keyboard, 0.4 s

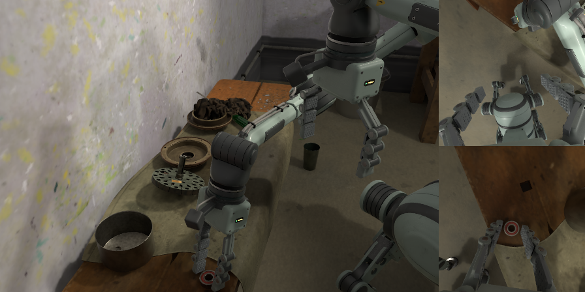R -29 589 502, -19 96 -19, -65 2 76, 44. L 172 346 522, 0 100 0, -48 0 88, 116. Camera 614, -1 53 85, 100 2 0

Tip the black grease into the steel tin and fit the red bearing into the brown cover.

R> d8 r37 w17 j1
